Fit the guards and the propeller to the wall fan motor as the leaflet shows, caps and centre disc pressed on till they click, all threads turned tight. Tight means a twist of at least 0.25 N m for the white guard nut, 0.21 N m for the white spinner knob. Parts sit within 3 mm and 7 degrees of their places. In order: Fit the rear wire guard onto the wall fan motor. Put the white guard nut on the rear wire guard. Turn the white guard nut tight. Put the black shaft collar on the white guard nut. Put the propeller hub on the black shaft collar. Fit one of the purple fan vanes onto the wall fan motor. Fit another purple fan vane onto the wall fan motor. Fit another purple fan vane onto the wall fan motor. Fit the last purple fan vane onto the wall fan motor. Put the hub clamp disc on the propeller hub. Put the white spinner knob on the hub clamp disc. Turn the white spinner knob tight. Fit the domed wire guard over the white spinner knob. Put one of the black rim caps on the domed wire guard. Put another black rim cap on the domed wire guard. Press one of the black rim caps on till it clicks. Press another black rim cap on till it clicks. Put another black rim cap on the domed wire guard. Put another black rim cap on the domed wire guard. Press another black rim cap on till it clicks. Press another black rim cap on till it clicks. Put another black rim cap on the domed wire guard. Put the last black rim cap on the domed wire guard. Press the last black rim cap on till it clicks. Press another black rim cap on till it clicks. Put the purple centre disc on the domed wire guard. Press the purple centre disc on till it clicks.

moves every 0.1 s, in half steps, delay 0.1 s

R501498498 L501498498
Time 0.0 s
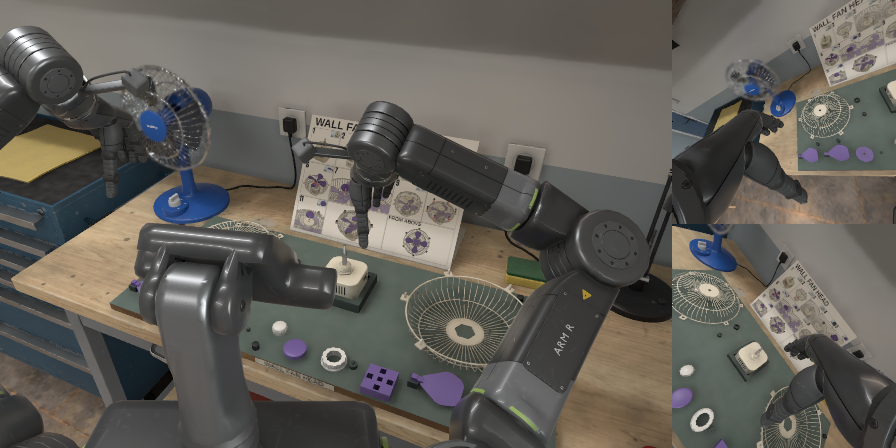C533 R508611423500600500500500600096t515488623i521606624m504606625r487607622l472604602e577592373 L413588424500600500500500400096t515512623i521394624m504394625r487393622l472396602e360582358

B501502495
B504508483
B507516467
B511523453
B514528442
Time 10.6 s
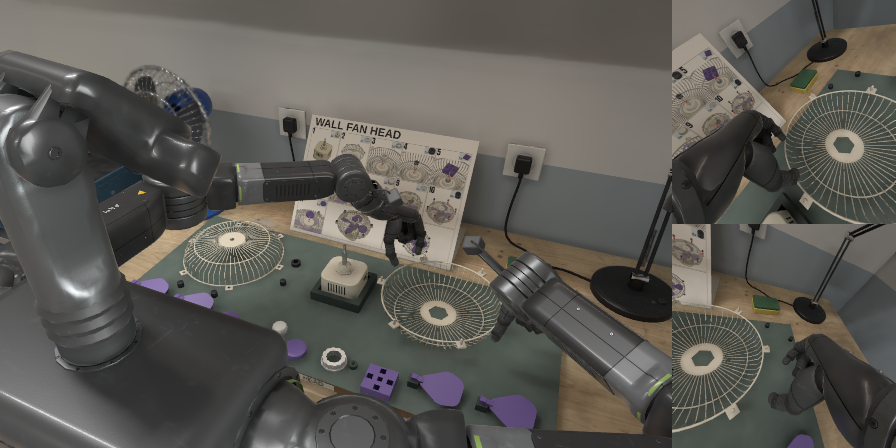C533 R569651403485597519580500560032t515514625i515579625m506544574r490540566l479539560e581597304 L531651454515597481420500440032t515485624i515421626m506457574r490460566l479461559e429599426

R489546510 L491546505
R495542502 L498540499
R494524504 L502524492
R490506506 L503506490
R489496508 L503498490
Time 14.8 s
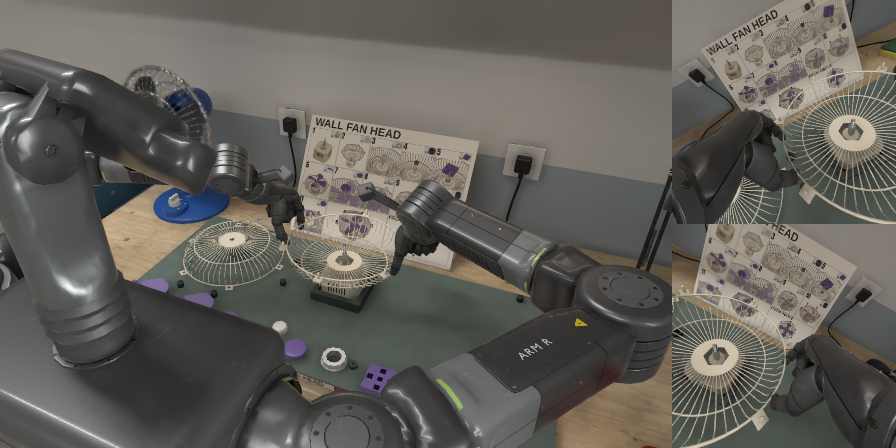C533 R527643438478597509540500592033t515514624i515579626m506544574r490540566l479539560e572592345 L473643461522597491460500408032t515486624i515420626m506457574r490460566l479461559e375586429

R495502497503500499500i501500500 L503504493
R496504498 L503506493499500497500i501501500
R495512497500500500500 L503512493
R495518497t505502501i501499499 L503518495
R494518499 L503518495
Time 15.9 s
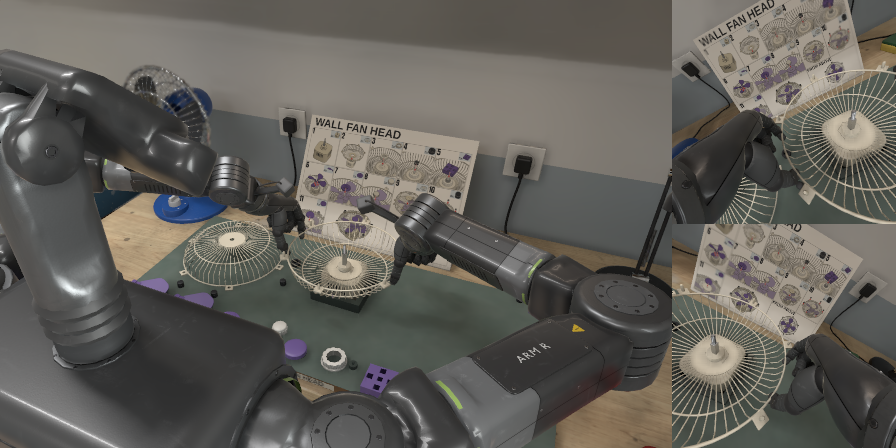C533 R528648438479597510540500592032t515514625i515579625m506544574r490540566l479539560e572595344 L473649461523597490461500408032t515486624i515421625m506457574r490460566l479461559e375589429

R511494490 L486492502i500501501
R513490491t501501500i499501500 L484490506i499499501
R510474494t497499500 L489474504t498501499i499499500
R504456497t496499500 L496456500t497501499
R499450497 L499450497
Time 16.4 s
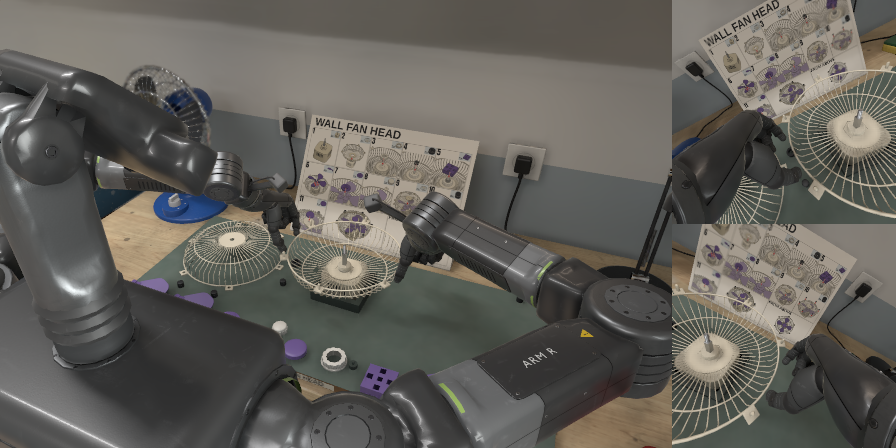C533 R530646437478597510540499592031t519516625i515579625m506544574r490540566l479539560e573594342 L471646462523597490460500408031t518485625i515421626m506457574r490460566l479461559e372588428

R499454497 L496456500502502501500
R499472497 L485470508505514504500
Rt499499500 L472484517505528509500
L462490524506544514500e476494490
L457490526512556517500e476496490
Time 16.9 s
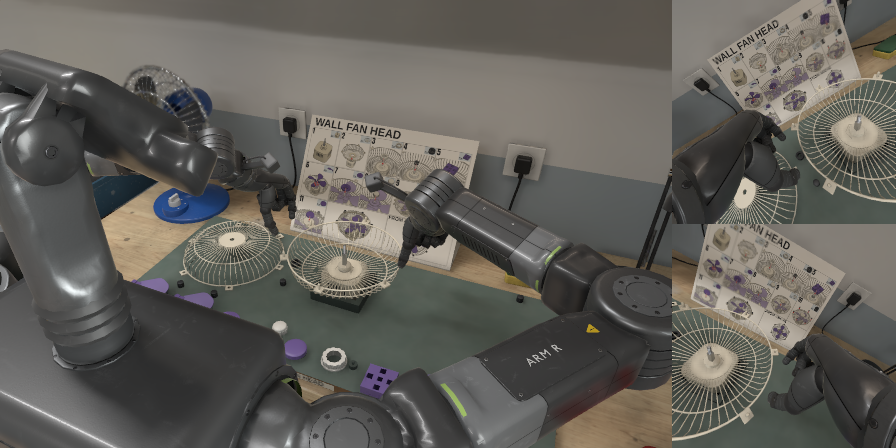C533 R530637437479597510540499592032t516515625i515580625m506544574r490540566l479539560e573591342 L467637464519598490451501413032t515486624i515421625m506457574r490460566l479461559e369584427

L455490525515562516500e479504492
L456492523515560514500e485510495
L462490519515546510500
L468490516512534508500
L481496507505518504500
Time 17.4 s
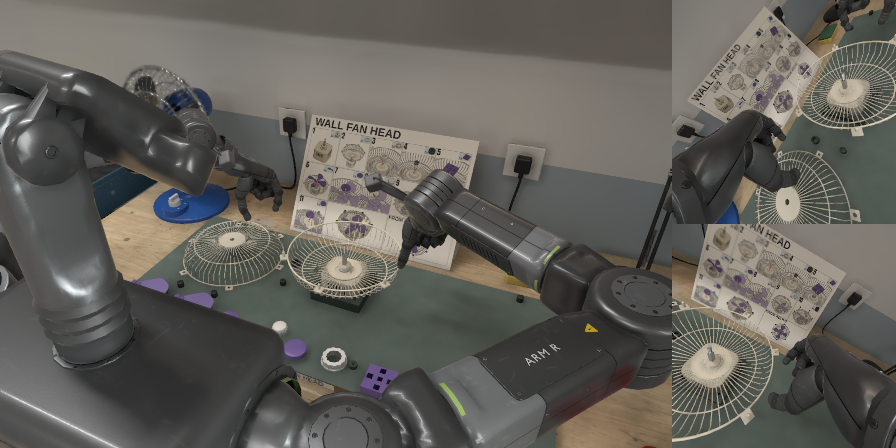C533 R530637437479597510540499592033t515514625i515580625m506544574r490540566l479539560e573591342 L455635471502600498415500448032t515486624i515421625m506457574r490460566l479461559e364585424

L495498502502506501500
hold
hold
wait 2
R501498498 L500498496
L503498495
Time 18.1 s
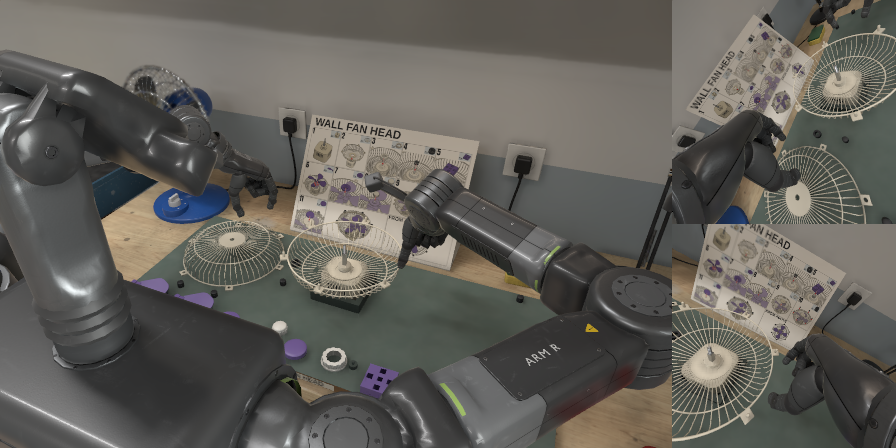C533 R530637437479597510540499592033t515514625i515580625m506544574r490540566l479539560e573591342 L453635473500600500411500455032t515486624i515421625m506457574r490460566l479461559e363586424

R502498496 L502498496
hold
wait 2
Rt500499500i500501501
Rt500494501i502508502m500501512
Rt500484500i505516501m499513533
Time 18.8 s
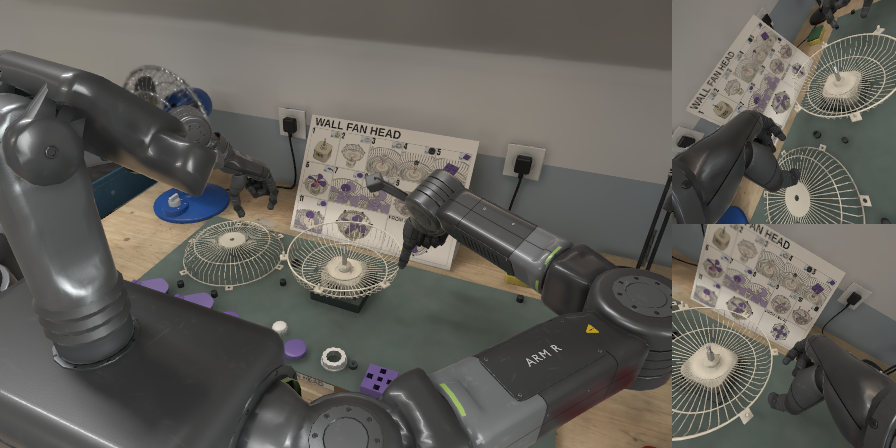C533 R531637437479597510540499592033t515514625i515580625m506544574r490540566l479539560e573591341 L453635473500600500411500455032t515486624i515421625m506457574r490460566l479461559e363586424

Rt500478499i507522499m499541547
Rt500480497i506515498m500554538
Ri505510498m501549518
Rt500495499m501528503
Rt500498500m501512499
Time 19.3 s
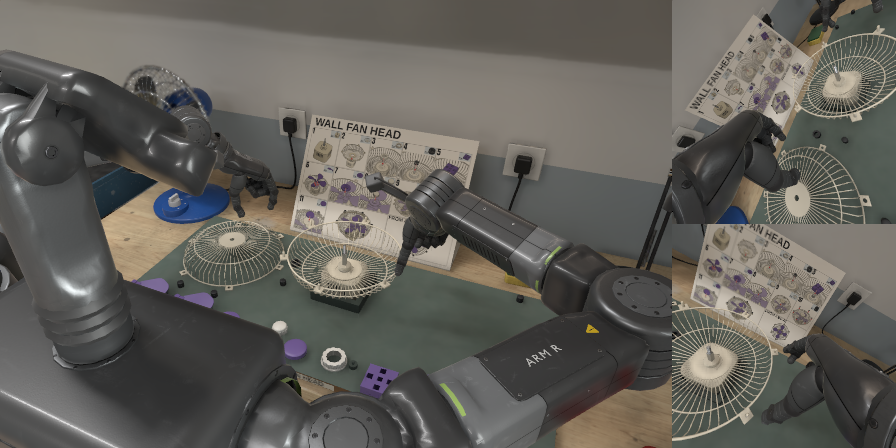C533 R531637437479597510540499592096t515489623i523602625m506599626r490540566l479539560e573591341 L453635473500600500411500455032t515486624i515421625m506457574r490460566l479461559e363586424

Ri500502499
hold
R492496489500498500500t500510502i500494501m500495500
R479494474499492497500t500511501i500491500m500489500
R464492456498482495500t500511501i500491500m500488500e506490487
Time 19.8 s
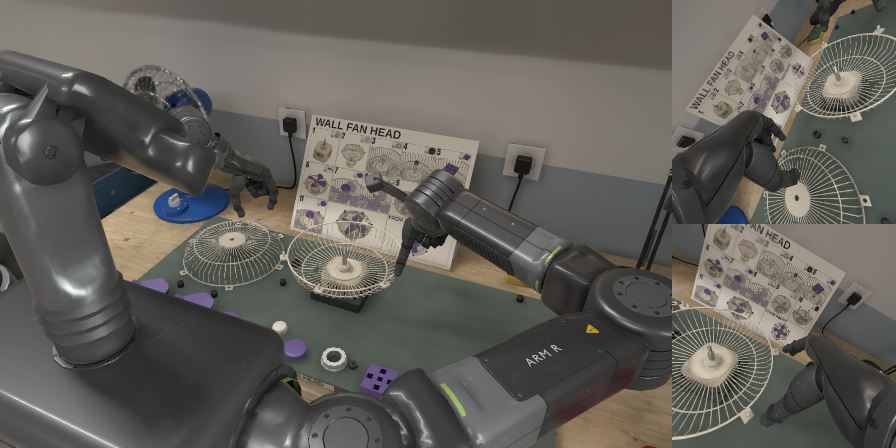C533 R530637436478597510539500592096t515490624i523601626m506605625r490540566l479539560e573591341 L453635473500600500411500455032t515486624i515421625m506457574r490460566l479461559e363586424

R447492439499472493500t500511500m500488500e508488479
R438492430498466490500t500511500i500493499m500488500e507488481
R434498426496460489500t500510500i500491500m500489500e504492487
R432506425496454489500t500510500i500495500m500495500r500500499l500500499e503498490
R431512427499452488500t500500499i501500500r500500501l501500500e504500491
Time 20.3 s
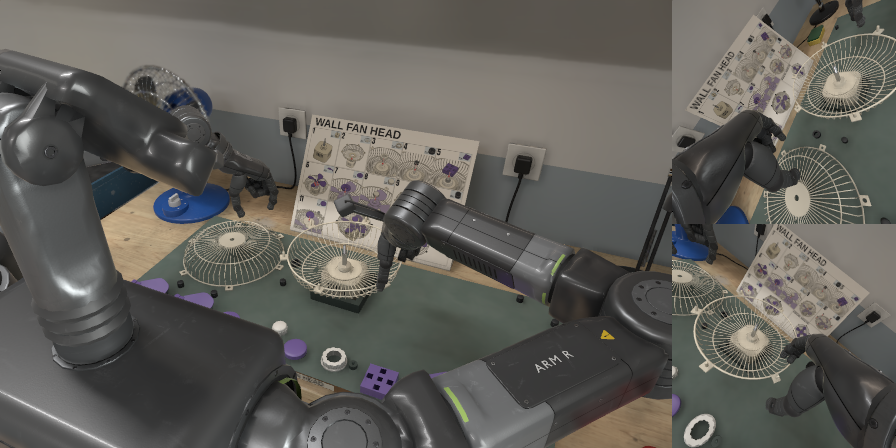C533 R516636420485599503513499599063t515508625i523587626m506586625r490540566l479539560e575588337 L453635472500600500411500455032t515486624i515421625m506457574r490460566l479461559e363586424

R433524432500452487500t500499500i500501500m500499500r500500501e498502504
R435538437502454487500t501515498i500491499m500490498r500500499l500500499e497508510
R443556448501458489500t500501500i500499500m500499500r500500499l500500501
R458570467502464492500t500505500i500498500m500498500l499500500
R474568485503472495500t499492501i500502500m500505501r500500501l500500501
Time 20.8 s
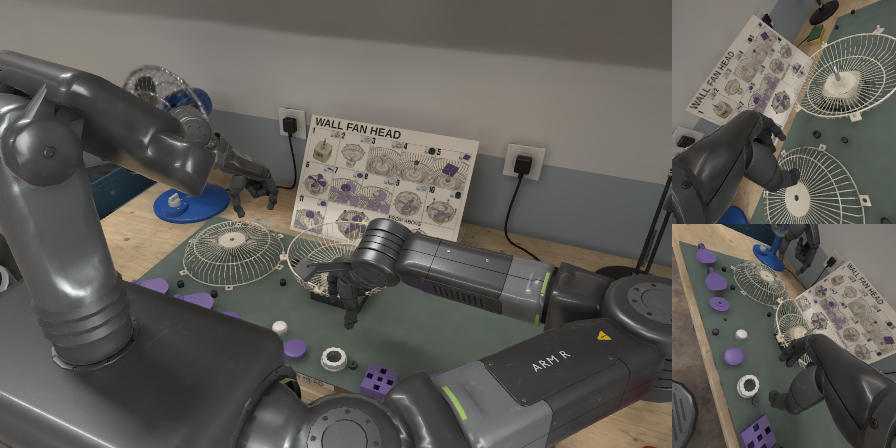C533 R499645403497600499470500595046t516519624i524580625m506578624r490540565l479539559e575590338 L453635472500600500411500455032t515486624i515421625m506457574r490460566l479461559e363586424

R488556497502482496500t500495500m500502500
R497534501501490498500
hold
hold
hold
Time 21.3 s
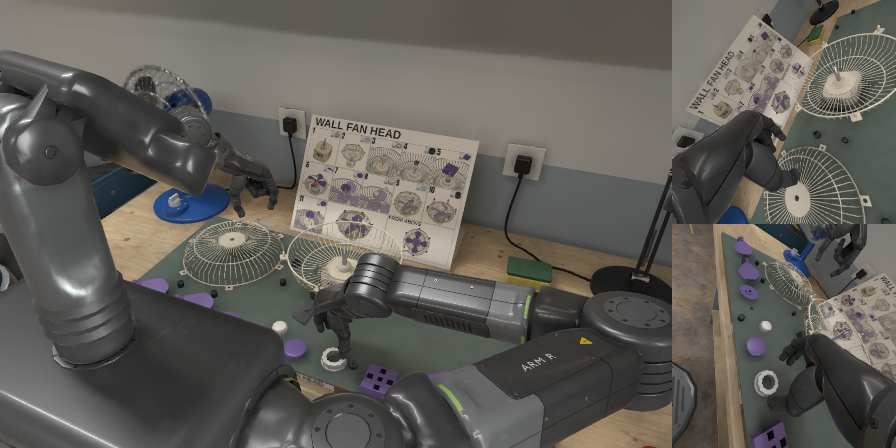C533 R495658401500600500455500589057t515511624i524582625m506583625r490540566l478539560e574597340 L453635473500600500411500455032t515486624i515421625m506457574r490460566l479461559e363586424

R501512498
R500528500
R500538500
R499538497
R499534497
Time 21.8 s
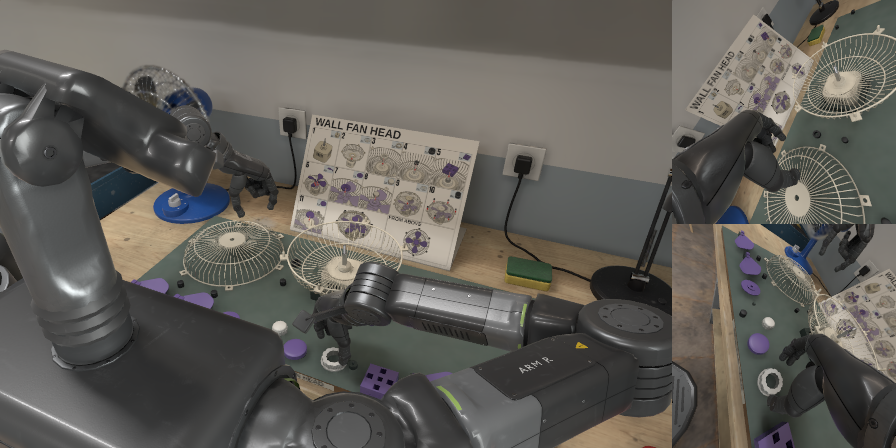C533 R495664402500600500456500590057t515511624i524582625m506583625r490540566l478539560e574602341 L453635473500600500411500455032t515486624i515421625m506457574r490460566l479461559e363586424

R501526498
R502514496
hold
hold
Rt500504500i500497500m500497500
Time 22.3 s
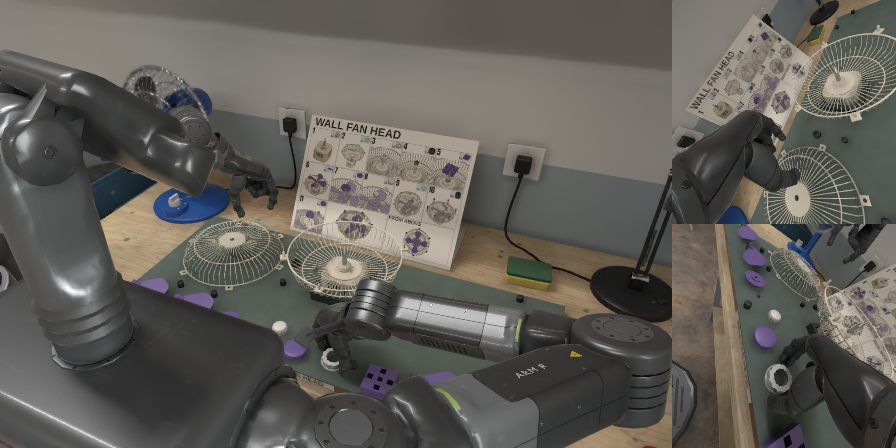C533 R495669402500600500456500590057t515511624i524583625m506583625r490540566l478539560e573605340 L453635473500600500411500455032t515486624i515421625m506457574r490460566l479461559e363586424

Rt500506500i500495500m500495500
hold
Rt500505500i500495500m500495500
Rt500504500i500495500m500495500
Rt500504500i500495500m500495500
Rt500504500i500495500m500495500
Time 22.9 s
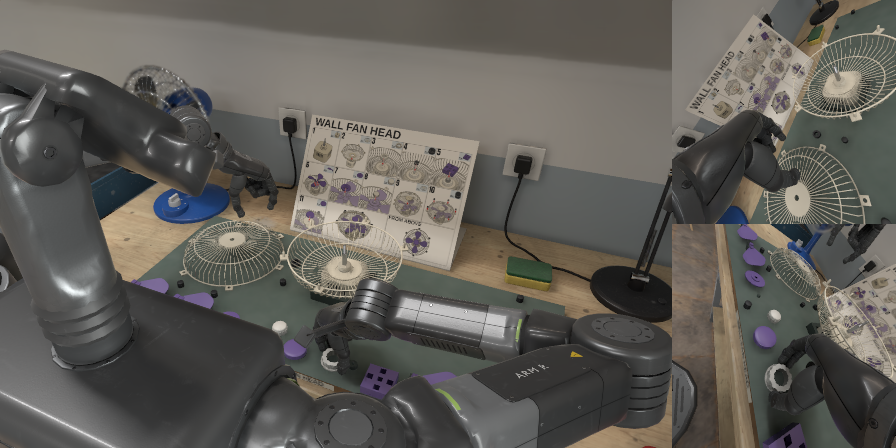C533 R495669401500600500456500590045t515517624i524577625m506575625r490540566l478539560e573605340 L453635473500600500411500455032t515486624i515421625m506457574r490460566l479461559e363586424

Rt500504500i500495500m500495500
Rt500504500i500494500m500495500
Rt500499500i500494500m500501500
Ri500494500m500501500
Ri500493500
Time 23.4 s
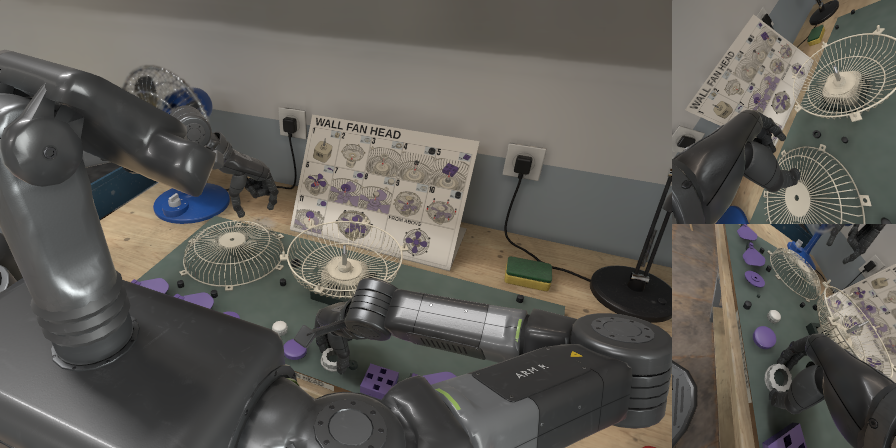C533 R495669402500600500456500590040t515517625i524572626m506572625r490540566l478539560e573605340 L453635473500600500411500455032t515486624i515421625m506457574r490460566l479461559e363586424

Rt500506499i499496499m500497499r500500499l500500499
Rt501513498i499495498m500494498r500500497l501500497
Rt501517497i499493498m500492498
R501500498i499493498r500500497
Rr500500497l501500497
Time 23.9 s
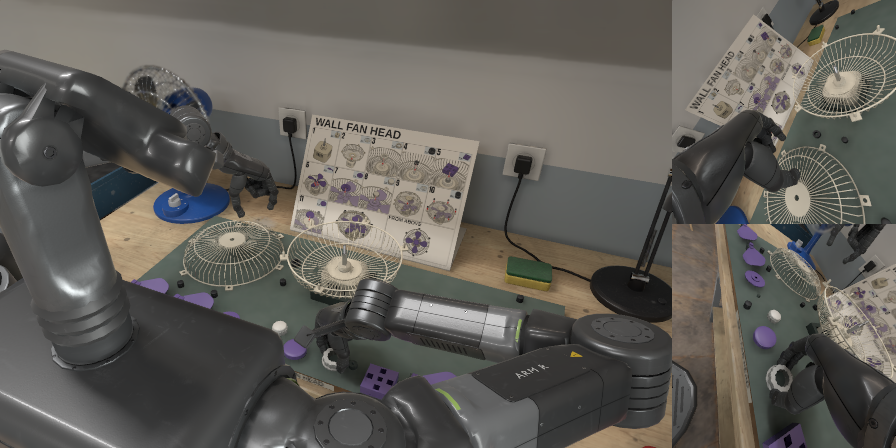C533 R495669401500600500456500590035t515520624i524570625m506571625r490540563l479539557e573605340 L453635472500600500411500455032t515486624i515421625m506457574r490460566l479461559e363586424

Rm500492498
Rr500500497
R501496498r500500497l500500498e498490504
R501480498500498500500
R500458500500494500500
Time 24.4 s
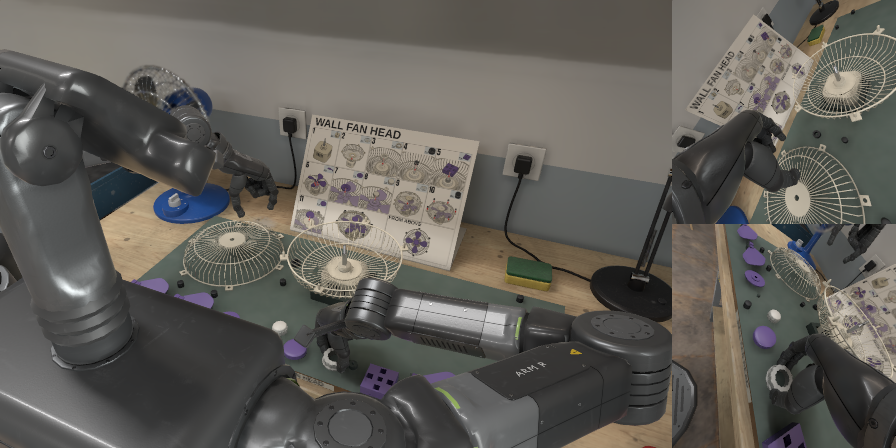C533 R495668401500600500455500590035t515520624i524569625m507570625r490540559l479539554e573604341 L453635473500600500411500455032t515486624i515421625m506457574r490460566l479461559e363586424

R498432504500484500500r500501498l500501498
R500414509500474500500
R505404522498464499500
R506402538500454500500r499501499l500501499
R505412558500448500500
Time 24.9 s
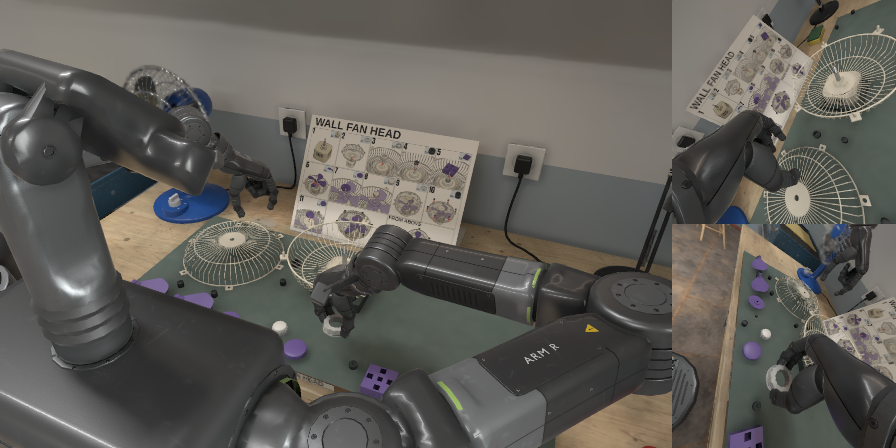C533 R496648405501600500436501577035t515520624i524569625m507570625r491541557l479540552e574591340 L453635472500600500411500455032t515486624i515421625m506457574r490460566l479461559e363586424

R505422573499444502500
R506440585499444502500r500502499l500501500
R508458593500444500500
R509478596500448500500
R509492596500452500500
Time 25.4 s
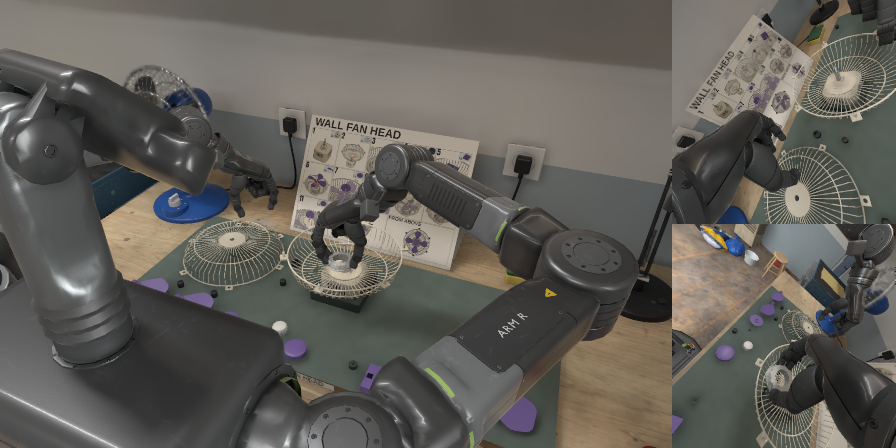C533 R498632428500600499406500535035t515520624i524569625m507570625r490543556l478542551e565588355 L453635473500600500411500455032t515486624i515421625m506457574r490460566l479461559e364586424

R510508585502460501500
R508520575502468501500e412512571
R509532560501476498500
R508544535503486499500
R506556512503494499500
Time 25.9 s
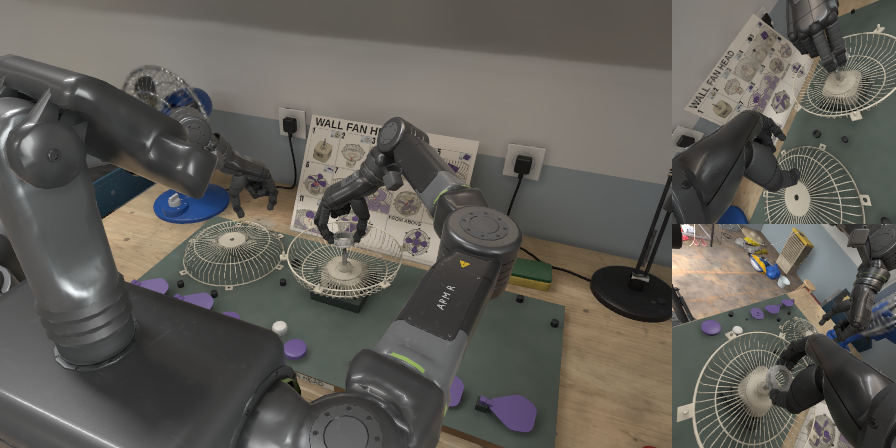C533 R499637449499600499400499504035t515520624i524569625m507570625r490543556l478542551e542593376 L453635473500600500411500455032t515486624i515421625m506457574r490460566l479461559e363587424

R504556500
R504542497
R502520496
hold
hold
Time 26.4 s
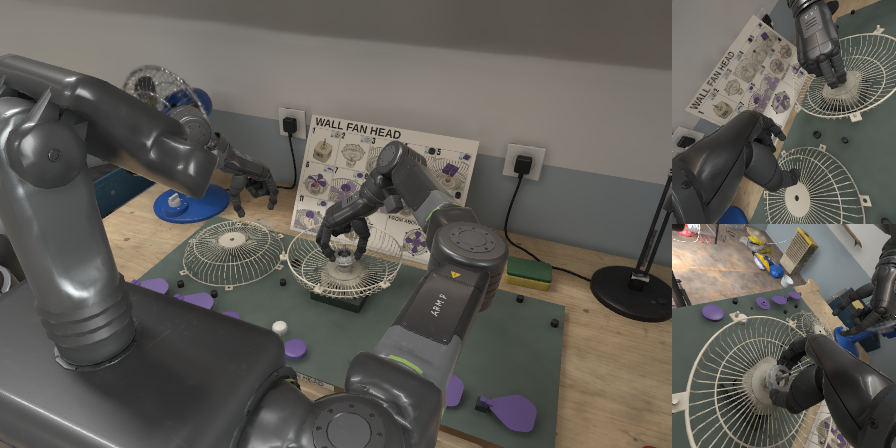C533 R500648450499600500400499503035t515520624i524569625m507570625r490543556l478542551e539600378 L453635473500600500411500455032t515486624i515421625m506457574r490460566l479461559e363586424

hold
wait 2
R504498497
hold
R502498496
hold
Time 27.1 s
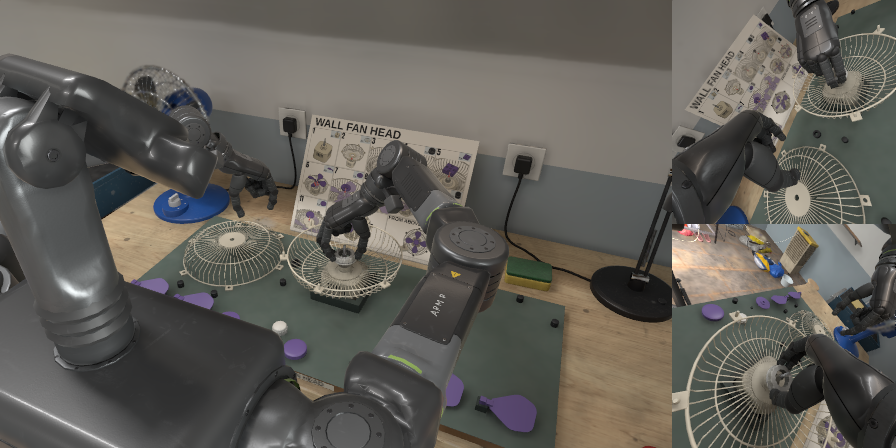C533 R500648450500600500400500503035t515520624i524569625m507570625r490543556l478542551e540600378 L453635473500600500411500455032t515486624i515421625m506457574r490460566l479461559e363586424

hold
R501498494500498500500t499514497i500495499m499492497
R500502491
R501512494
R502522496
R502520496
R500512496
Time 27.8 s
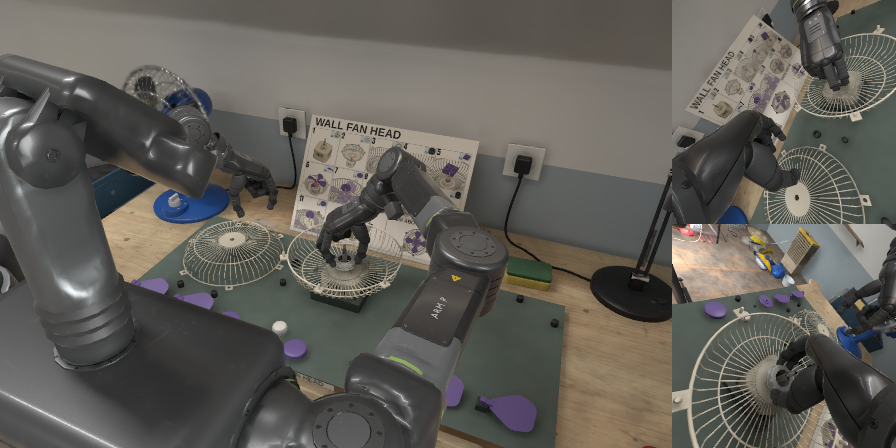C533 R500651449500600500400500502035t514520624i524569625m506571625r490543556l478542551e540601377 L453635473500600500411500455032t515486624i515421625m506457574r490460566l479461559e363586424

R500504496e497494501
R501500498e495492502
Rt501514498e495498502
hold
R501500498500506500500
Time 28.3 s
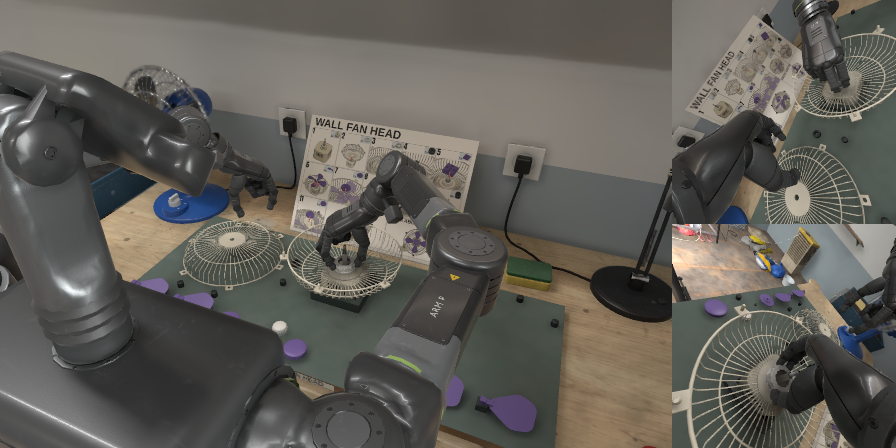C533 R500653449499600500400499502035t514520624i524569625m506570624r490543556l478542551e540601377 L453635472500600500411500455032t515486624i515421625m506457574r490460566l479461559e363586424

R501500498501542498500
R500498500501578498500
R501498498500588500500e565474453
R501498498502584501500e546450464
R500500500502578501500
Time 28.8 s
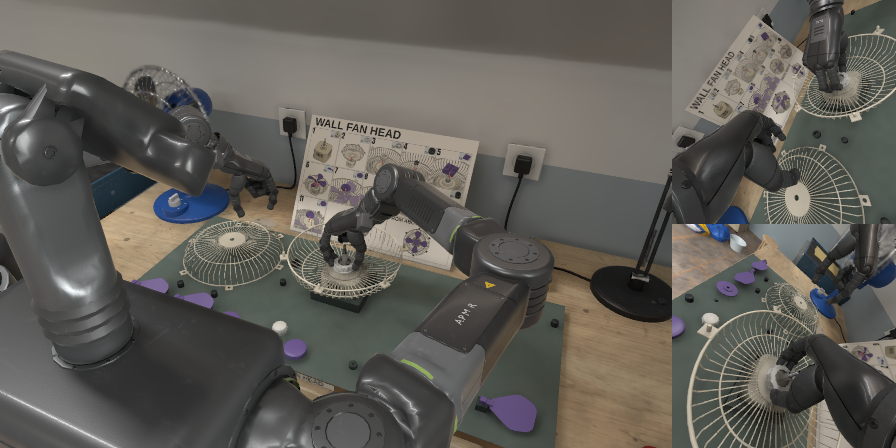C533 R500652449500600499415501553035t514520624i525569625m506571624r490543556l478542551e551599370 L453634472500600500411500455032t515486624i515421625m506457574r490460566l479461559e363586424

R500498500502572501500
R503498499500566500500
R503498499500564500500
R503498499500566500500e485470508
R503498499500568500500t502514497e491508509
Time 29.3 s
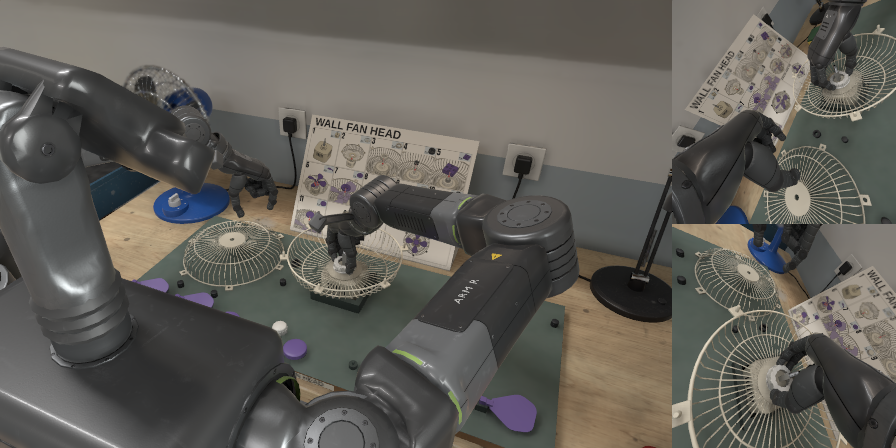C533 R500653450500600500465500594035t514520624i525569625m506571624r490543556l478542551e554583366 L453635473500600500411500455032t515486624i515421625m506457574r490460566l479461559e363586424

R503498499500570500500e489524514
R503498499500582500500
R503498499500596500500
R503498499503602499500e434494546
R503498499503604499500
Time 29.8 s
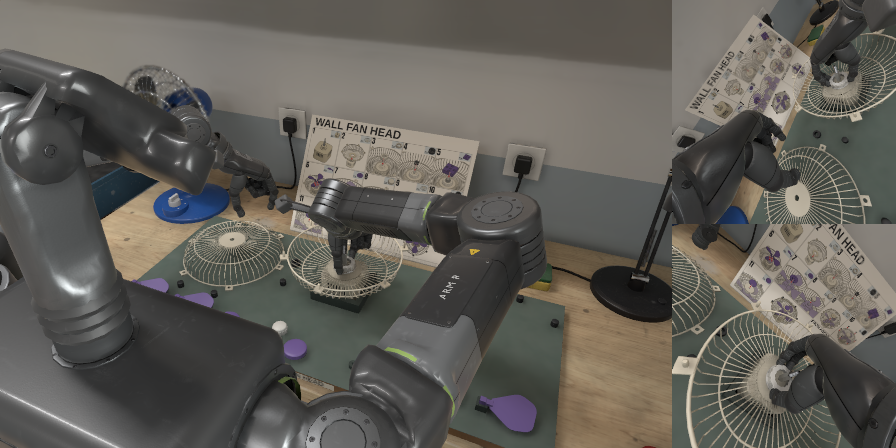C533 R500653450500600500540501592035t515520624i525569625m506570624r490543556l478542551e547585372 L453635473500600500411500455032t515486624i515421625m506457574r490460566l479461559e363586424

R504498500500604500500e418506545
R505498498500604500500
R504496497500604500500e416536537
R502496496500596500500t501511498i499497500m500494499e420562532
R501496494500558500500t501504500i500499500m500498500
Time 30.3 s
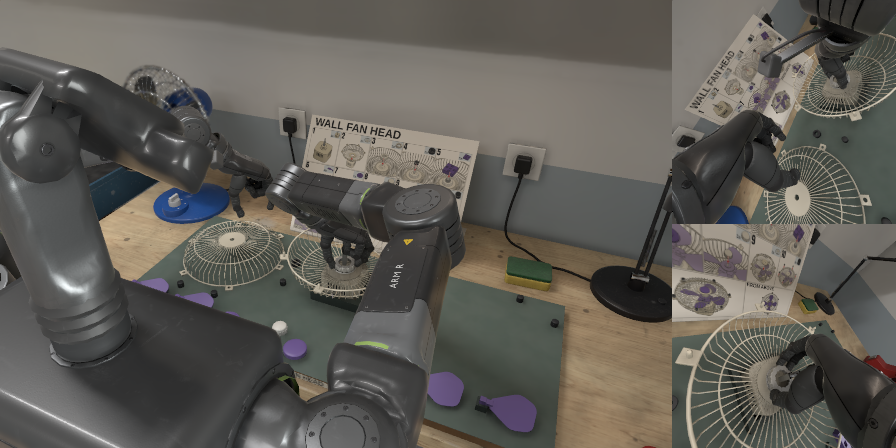C533 R501653450500600500598500519035t514520624i524568625m506570625r490543556l478542551e526589383 L453635473500600500411500455032t515486624i515421625m506457574r490460566l479461559e364586424

R500496491500512500500t501499500i500501500m500500499
R501496494500460500500t500498500m500501499
R502496496497418501500t500498500i500502500m500501500
R502498496499400502500t499498500i500502500m500502500
R500500496499398502500t499496500i500507500m500505500r500499501l500499501
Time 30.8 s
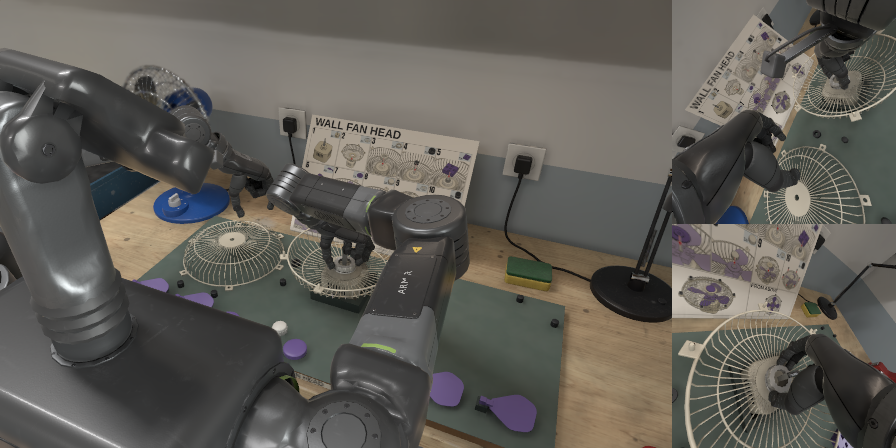C533 R501652450500600500591500542040t515517624i525571625m506572625r490543556l478542551e529592382 L453635472500600500411500455032t515486624i515421625m506457574r490460566l479461559e363586424

R499500497499398502500t500497500m500505500r500497503l500500503e579488456
R498498499500398500500t500499500i499505500r500498506l501498505
R499498497500398500500l500499503
R499498497501398503500r500500503l501498505e560506454
R501498498501410503500m501501500r500500502e542496465
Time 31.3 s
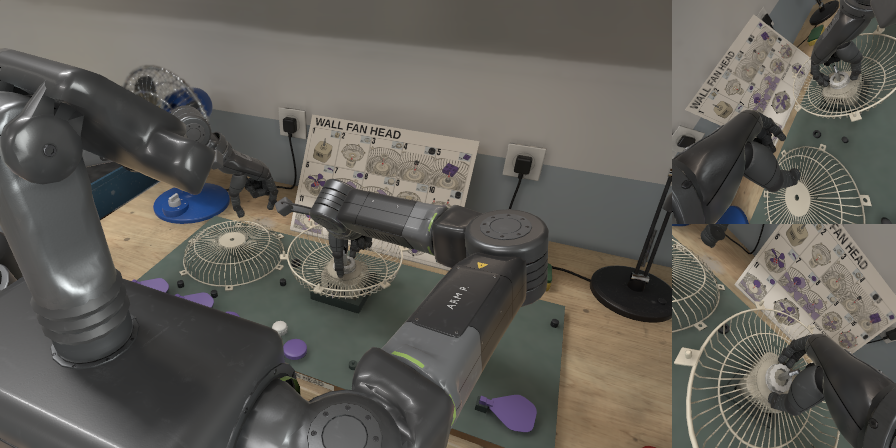C533 R500653450501600499517501599048t515515624i524578625m506577625r490540562l478540556e550591371 L453635473500600500411500455032t515486624i515421625m506457574r490460566l479461559e363586424

R503496499501422503500r500500502
R501496498499426502500r500500502l500500502
R501500498499428502500r500500502
R500496500501430503500r500500502
R501498498501428503500t500501500i500499500e488558512
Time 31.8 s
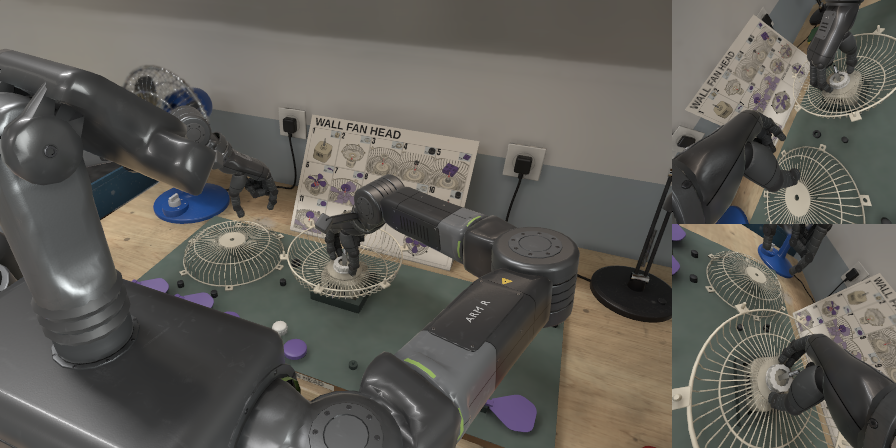C533 R500653450501600500446501584049t515515624i524578625m507578625r490540565l478539560e556593365 L453635473500600500411500455032t515486624i515421625m506457574r490460566l479461559e363586424

R501498498500422500500t500506500i500497500m500498500l501500499e470578521
R502500496500416500500t500503500l501500500
R502500496500408500500t500505500i500497500m500498500l500500499
R499498497500408500500t500499500l500500501
R497496496500436500500t500499500i500495500m500496501l500500501
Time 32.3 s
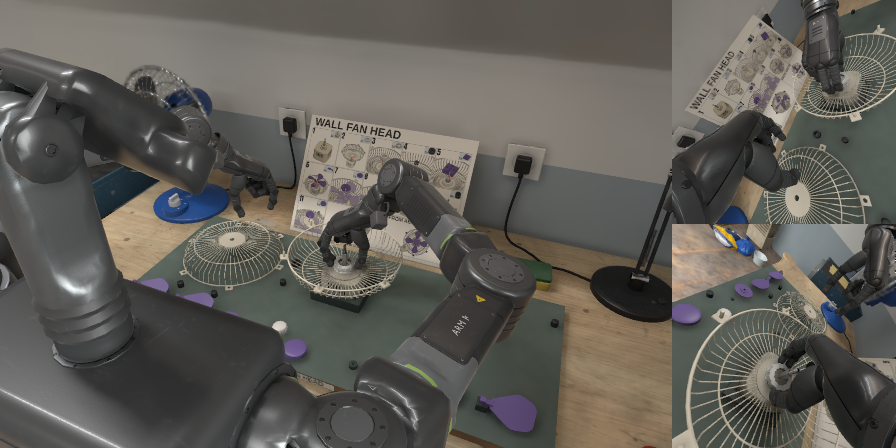C533 R501653450500600500402500522042t515519624i524575625m507576625r490540566l479539559e547607372 L453635473500600500411500455032t515486624i515421625m506457574r490460566l479461559e363586424

Ri500495500l501500500
Ri500495500m500495500
R504498495501504498500i500495500m500494500
R504498497501534498500i500499500m500494500
R503500499501572498500t500502500i500498500m500499500
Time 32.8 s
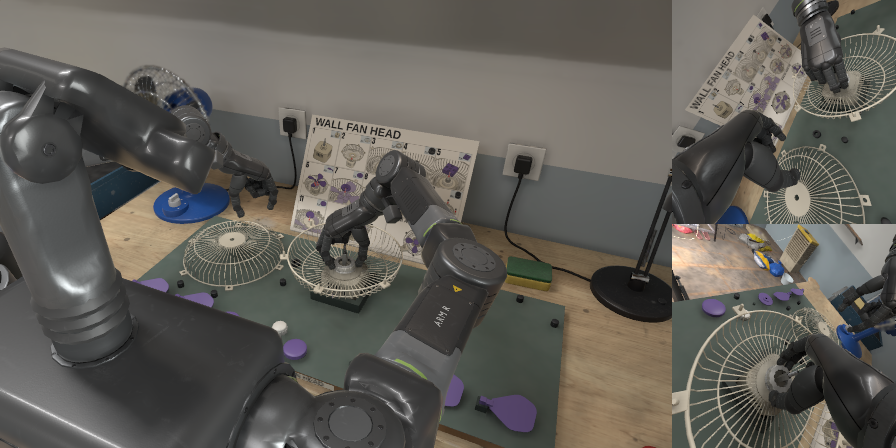C533 R500652450500600500400500507039t515517625i524570626m507571626r490540566l479539560e539606377 L453635472500600500411500455032t515486624i515421625m506457574r490460566l479461559e363586424

R505500498500590500500t501508499i499496499m499498499r500500499l500500499e574498449
R505500498502590501500t501514497i499493498m499495497r500500497l500500497
R504500497502586501500t501515497i499491498m499492497
R503498499502582501500t501513498r500500497
R503498499502578501500t501513498i498490498m500491498r500500497l501500497
